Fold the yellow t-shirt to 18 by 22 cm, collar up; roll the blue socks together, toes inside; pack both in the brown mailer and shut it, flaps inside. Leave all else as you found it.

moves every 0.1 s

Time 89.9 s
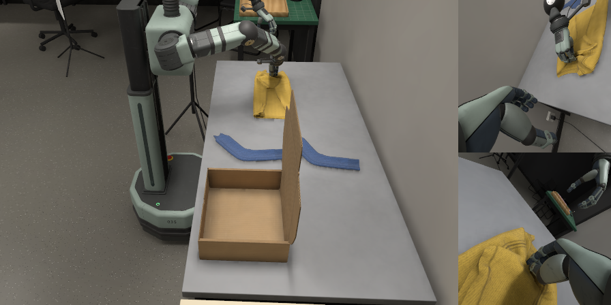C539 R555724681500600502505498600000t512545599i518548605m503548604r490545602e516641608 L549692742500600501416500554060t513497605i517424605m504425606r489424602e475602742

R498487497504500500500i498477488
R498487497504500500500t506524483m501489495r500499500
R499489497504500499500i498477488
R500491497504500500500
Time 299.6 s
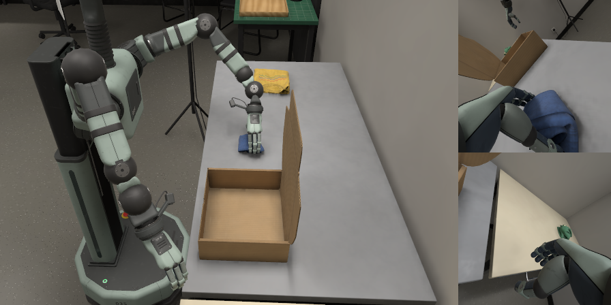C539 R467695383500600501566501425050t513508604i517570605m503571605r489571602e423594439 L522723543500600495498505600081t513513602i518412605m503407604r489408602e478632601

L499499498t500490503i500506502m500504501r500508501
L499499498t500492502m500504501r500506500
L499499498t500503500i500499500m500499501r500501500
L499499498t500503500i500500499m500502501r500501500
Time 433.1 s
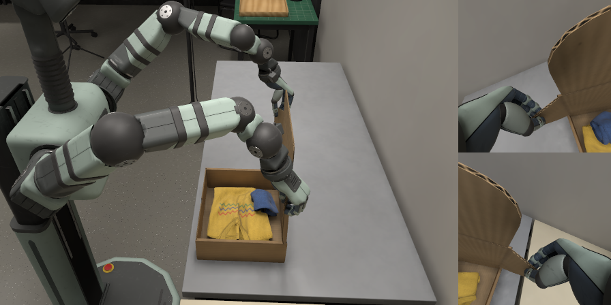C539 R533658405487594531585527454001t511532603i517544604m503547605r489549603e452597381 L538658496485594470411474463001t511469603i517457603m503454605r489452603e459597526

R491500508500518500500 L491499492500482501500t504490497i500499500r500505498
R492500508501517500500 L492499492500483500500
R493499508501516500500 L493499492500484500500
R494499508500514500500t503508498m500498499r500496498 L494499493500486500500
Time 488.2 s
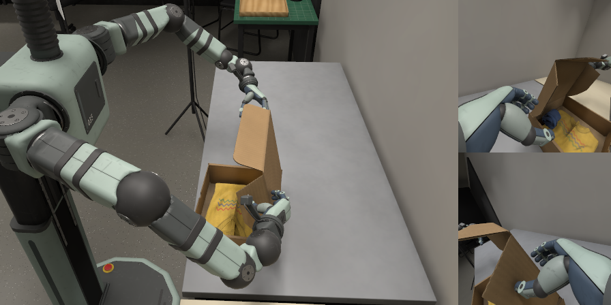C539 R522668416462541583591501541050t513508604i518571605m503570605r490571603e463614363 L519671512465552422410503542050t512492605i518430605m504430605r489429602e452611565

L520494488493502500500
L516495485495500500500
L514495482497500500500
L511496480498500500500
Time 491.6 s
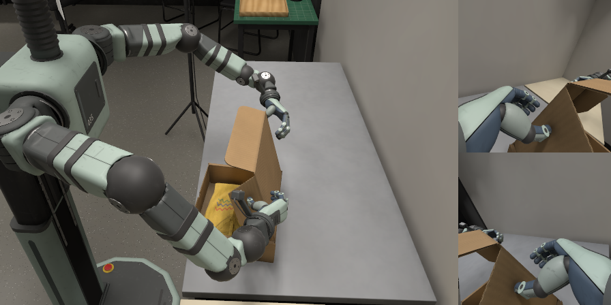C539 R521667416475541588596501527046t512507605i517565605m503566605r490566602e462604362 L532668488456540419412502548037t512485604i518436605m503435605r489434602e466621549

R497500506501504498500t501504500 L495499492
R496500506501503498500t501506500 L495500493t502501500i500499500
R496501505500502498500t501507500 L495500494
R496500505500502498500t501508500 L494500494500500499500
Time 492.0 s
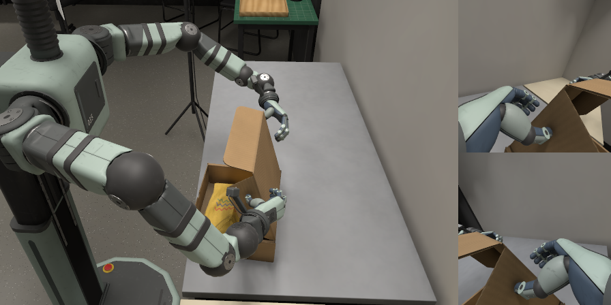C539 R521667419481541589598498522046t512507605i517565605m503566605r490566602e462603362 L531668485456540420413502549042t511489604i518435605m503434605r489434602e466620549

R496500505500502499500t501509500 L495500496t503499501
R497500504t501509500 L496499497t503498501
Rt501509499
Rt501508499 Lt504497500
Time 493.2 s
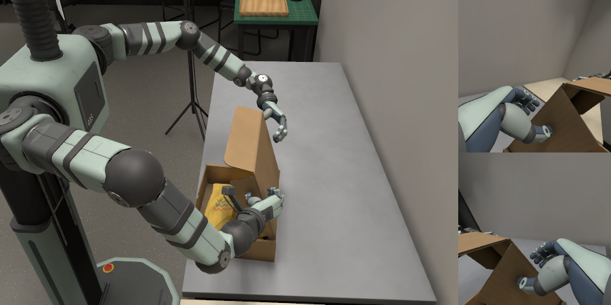C539 R520668420483541589598497520038t513515604i517565605m503566605r490566602e462601362 L530668484456541420413503549040t513487605i518434605m503434605r489434602e465619550

R494501502500500497500 L493501499499499497500
R494502502500500497500t499502500 L493501499500499497500
R494502502500501497500 L493501499500500497500
R493503501499501497500t500502500 L493502499499500497500t502499500
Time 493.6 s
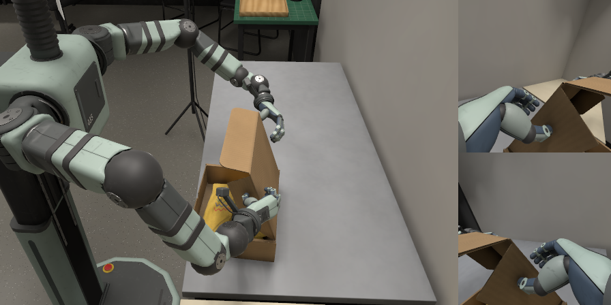C539 R517669421485542589598492520039t512515604i517565605m503566605r490566602e461602362 L527669485459542419413508548039t513486604i518434605m503434605r489434602e464619551

R493502501499500496500 L492502499499500497500
R494502502500500496500t500501500 L492502499500500496500
R494503502500500497500 L492502499500500496500t501500500
R493503502500500497500 L492502499499500497500
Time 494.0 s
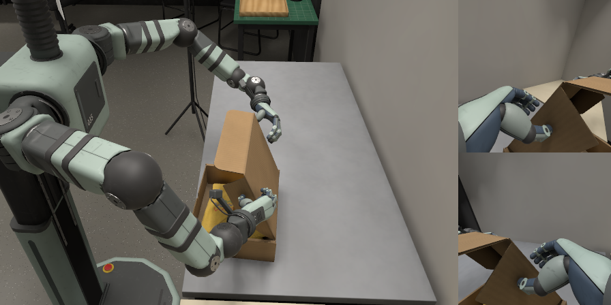C539 R515669421487544589597488520039t512514604i517565605m503566605r490566602e461602362 L525670485461544419413512549039t514486604i518434605m503434605r489434602e463619553

R493503502499500496500t500501500 L493502499499499497500
R494503502499500496500 L493502499499499497500t501500500
R494502502500500496500 L493502499500500497500
R493503501500501497500 L493503499500500497500
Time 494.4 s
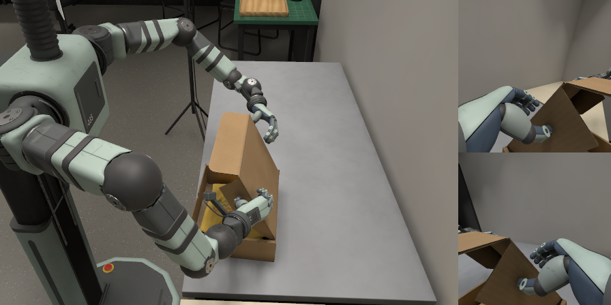C539 R513671421489545588596482521040t512513604i517565605m503566605r490566602e461603361 L523671485463545419414517548039t513487604i518434605m503434605r489434602e462619554

R494503501500501497500t501501500 L493503499499500496500
R494503502500500497500 L492503499499500496500
R494503502500500496500 L492503499500500497500
R493503502499500496500 L493503500500500497500
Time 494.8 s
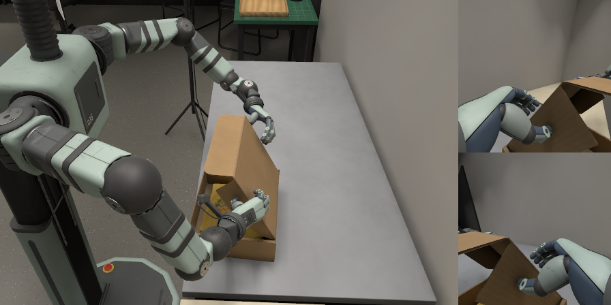C539 R511672421492546588595478520040t512513604i517565605m503566605r490566602e461604361 L521673485465546418415521548040t513487604i518434605m503434605r489434602e461619556

R493504502499500497500 L493503500499500496500t501500501
R494503502500500497500 L493503499499500497500
R494503502500500496500 L493504499499500497500
R495503502500500496500 L493504499499500497500
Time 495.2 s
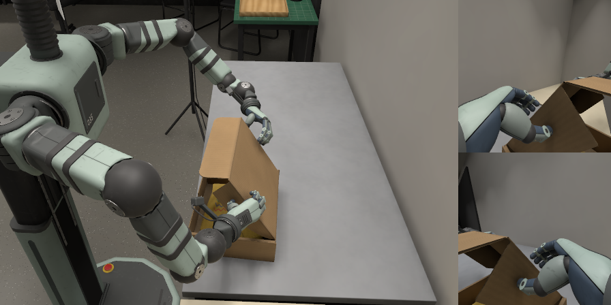C539 R509674422494548588594474521040t512513604i517565605m503566605r490566602e461605360 L519674486467547418416526548040t513487605i518434605m503434605r489434602e460620556

R495504502500500497500 L494503499500499497500
R494504502500500497500t501501501 L494503499500499497500
R495503502500500497500 L494504499499500497500
R495503502500500497500 L494504499499500497500t501499500
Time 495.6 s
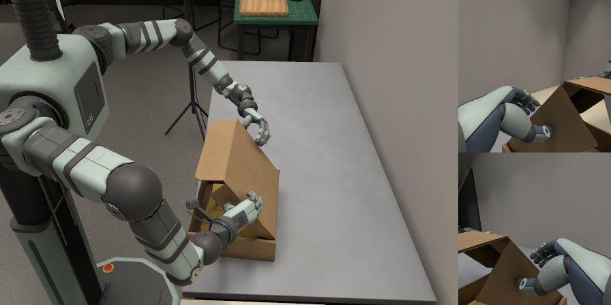C539 R507676422496548588593470521040t512513605i517565605m503566605r490566602e461607360 L517676486470548418417530548040t513488605i518434605m503434605r489434602e459621557

R496503502500500497500t501501500 L495503499500500497500
hold
hold
L498500499t500499499
hold
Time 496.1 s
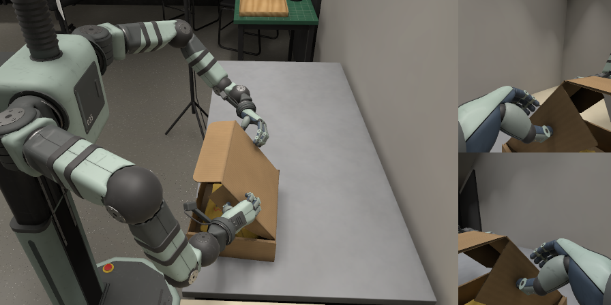C539 R506676422497548587592467521041t513512605i517565605m503566605r490566602e461609360 L516676486471549418418532548040t513488605i518434605m503434605r489434602e459621557

R498500501
R497501501500500499500 L497501499500500499500t500498500
R496502502500500498500t500502499 L496502500499500498500
R495503502500500497500 L495503500499500498500
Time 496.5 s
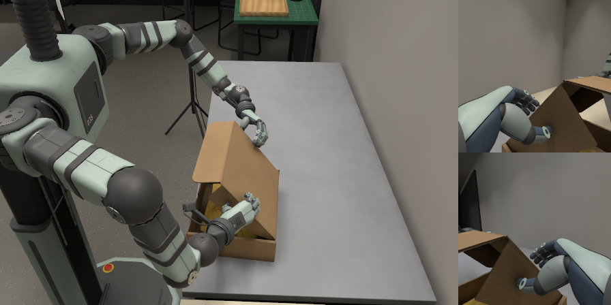C539 R506677422498549587592467521040t513513605i517565605m503566605r490566602e461609360 L516677486471549418419533548040t512487604i518434605m503434605r489434602e459622557

R495503502500500497500 L494504500500499497500
R495504502500501497500e497508496 L494504499500499497500
R495504501500501497500e495509493 L494504499499500497500
R495504501500500497500 L494504499499500497500
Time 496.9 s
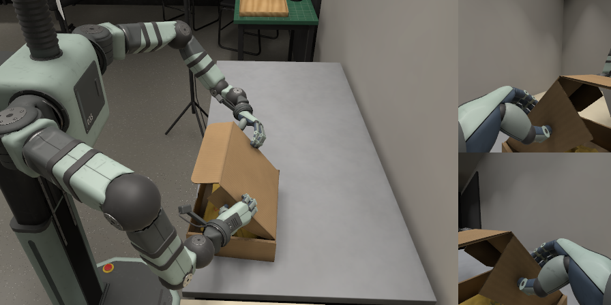C539 R504679423500549587590462521039t513514604i517565605m503566605r490566602e460612358 L514679486474549417420537547039t512486604i518434605m503434605r489434602e458623558

R495505501499500497500 L494504500500500497500t501500501
R495504501499500497500t501500501 L494504500500500497500
R495504501500500497500 L494505499499500497500t502500501
R495504501500500497500 L494505499499500497500
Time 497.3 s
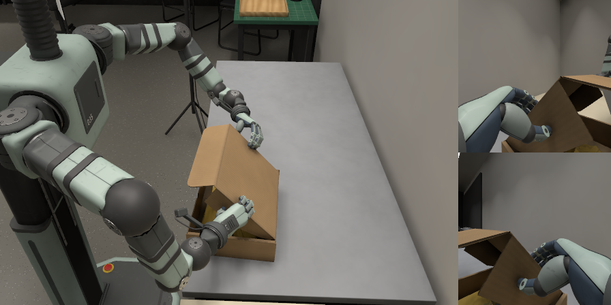C539 R503681423502550587589459521040t512513604i517565605m503566605r490566602e460614358 L512680487476550417422541547040t512486605i518434605m503434605r489434602e457624558

R495504501500500497500e497510497 L495504499500500497500t502500500
R495504501500500497500e497509497 L495504499500500498500
R495505501500500497500e496509496 L494505499500500498500
R496504502500500497500 L494505499499500497500t502500500
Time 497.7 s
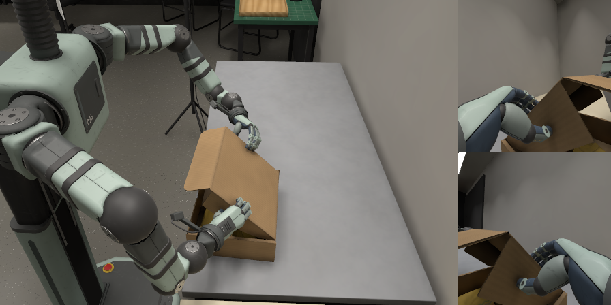C539 R501683423504550586587456522040t513513605i517565605m503566605r490566602e458617356 L511682487478550417423544547040t512487605i518434605m503434605r490434602e457626558

R496504501500500497500 L495505500499500497500
R496505501500500497500 L495505500500500497500
R496505501500500497500e497509498 L495505499500500497500
R496505501500500497500e496509497 L495505499499500498500r500501500
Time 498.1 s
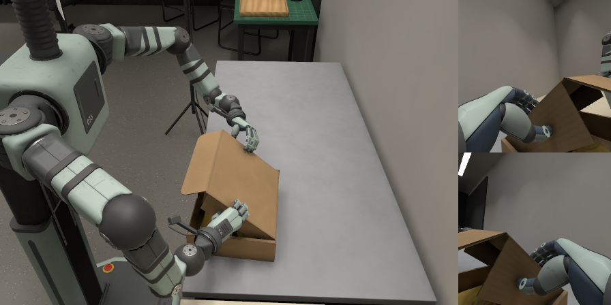C539 R500685423506550586585452522040t513513605i517565605m503566605r490566602e457620356 L510684487480551416425548547040t512487605i518434605m504434605r490433602e456628558

R496504501500500497500e496509497 L495505499499500498500t502500499
R496505502499500497500 L495505499500500497500
R496505501499501497500 L495505499500500497500
R497505501500501497500 L495505500499500497500
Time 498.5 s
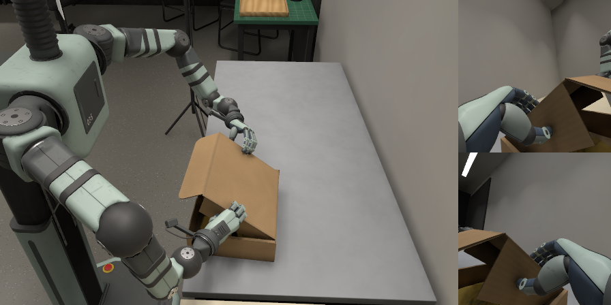C539 R499687423509551586583448522041t513512605i517565605m503566605r490566602e456623355 L508687487483551416428551546041t512488604i518434605m504434605r490433602e456630558

R497505501500500497500e496510498 L495506500t503498500
R497505501500500497500t500502499e495509497 L495506499500500498500t503498501
R497505501500500497500e497510500 L495505499500500497500r500502501
R497505501500500497500r499500499e498509501 L496505499500500497500t503497501
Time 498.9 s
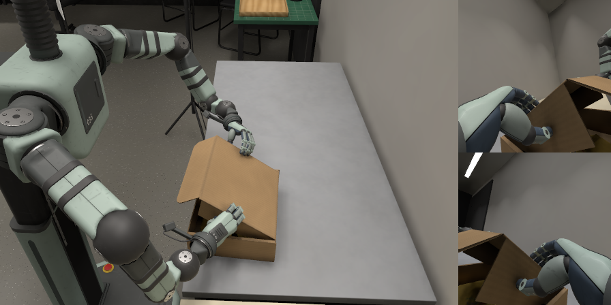C539 R498689423511551585580445523041t513512604i517565605m503566605r490566602e454627354 L507689487485551416430555546041t512488604i518434605m504434605r490433602e456632557

R497505501500500497500e497509500 L496506499500500498500m499501500
R497505501500500497500e497509500 L496506499499500498500
R497505501500500497500t501504500r500499500e497508500 L496506499499500498500t503497500
R498505501500500497500e496509500 L496506499500500498500m500501500r499502499
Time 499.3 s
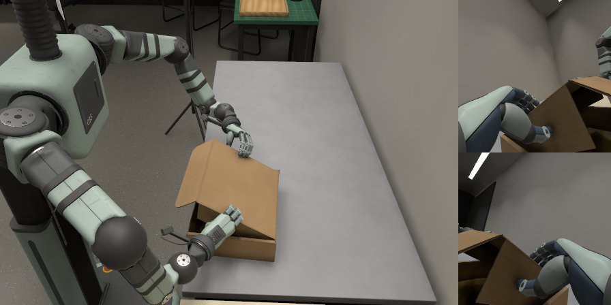C539 R497692424513551585578442523042t512511604i517565605m503566605r489567601e453630354 L506691487487551415433558545041t512488605i518434605m503434605r490433603e455635556

R498505501500500497500e496510500 L496506499500500498500
R498505500500501497500e497510501 L496507499500500498500t503496500
R498506501500501497500t501505500e497509501 L497507499500500498500r499503500
R498505501500500497500e495510500 L497506499500500498500
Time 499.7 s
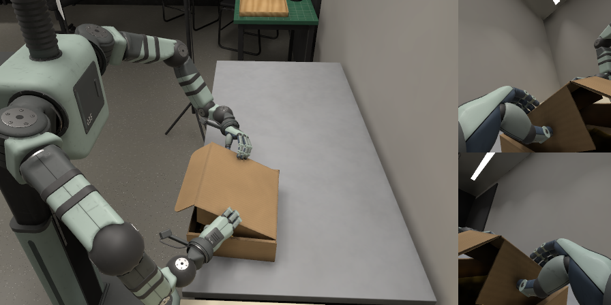C539 R496694424515551585576439523042t512512604i517565605m503566605r489567602e451634354 L505693487489552415435561545041t512488605i518434605m503434605r490433602e455638555

R498505501500500497500r500498501e495509500 L497507499500500498500
R499505501499500497500e496508500 L497507499499500498500t504495499
R499505501t502505500e496508500 L497506499
R499503501500500499500 L498504499500500500500
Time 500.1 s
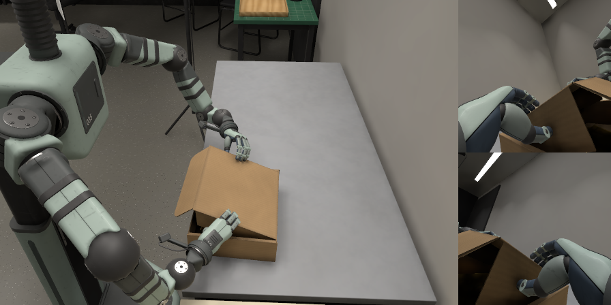C539 R496696424517551584573436524041t512512604i517565605m503566605r489567603e449637353 L505696488491551414438564545041t512488604i518434605m503434605r489433602e454641554

Rt502506500 Lm501501500
Lr499504500
Rt503506500 Lt503495500
Rt503507500r500497499 Lm500501500
R500499501498499501500 L500501499503500501500
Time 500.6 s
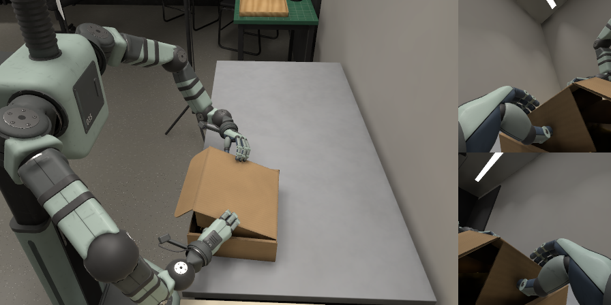C539 R495696424518551584572435524041t512512605i517565605m503566605r490567602e449638353 L505696487491551414438565545041t513488604i518434605m504435605r489433602e454642554

R500499500495498501500 L500500500506502500500t503494500r500505499
R500498500493497501500 L500499500507503500500
R500498499492497502500t503506500 L499500500508503500500
R500498499492497502500 L499500501509503500500m499501500
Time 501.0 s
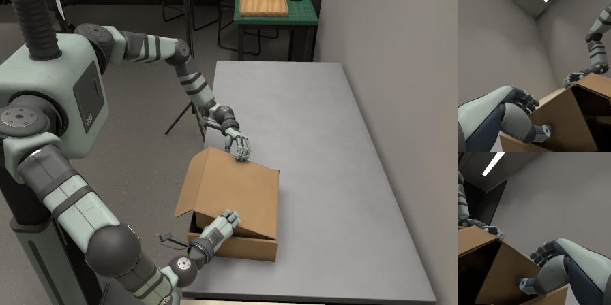C539 R496696423514559580572439533040t513514605i517565605m503566605r490566602e451632352 L505696488489559420441561553040t514487605i518434605m504434605r489434602e456635555

R500498499492497501500 L499499501509503500500m499501500e504483504
R500498500492497501500 L500499501508502500500
R500497500493498501500t502504499r500498500 L499499501507502500500t501496500i500499500m499500500r500503500
R501495499496499502500t502501499i500503500m500503500r500501500 L498498501506500501500t501499500i500497500m499499500r500501500
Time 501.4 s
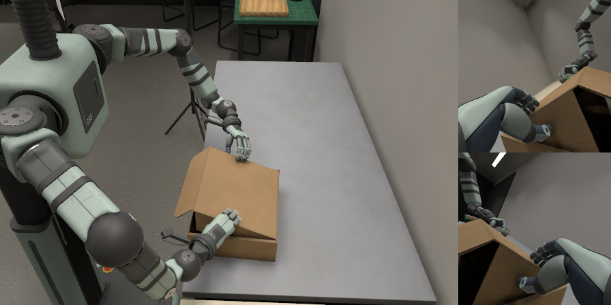C539 R496696423510568573572444542039t513514605i517565605m503566605r490566602e453624352 L505695488487568428444555562040t514486605i518434605m503433606r489434602e458628556

R504492499499501504500t502503499i500501500m500500501r500499500 L496495500505498503500t501498499i500499500m500501499r500502500
R506489499501503505500t501499500i500503500m500503500r500504500 L495493500505496504500t501502500i500496500m500497499r500499500
R507488498501504506500t501500500i500501500m500501500r500502500 L494492500506496504500t501500499i499500500m500500499r500501500
R509489497501504506500t501496500i500504500m500504500r500506500 L493491500507496504500t501504500i500497500m500497500r500497500
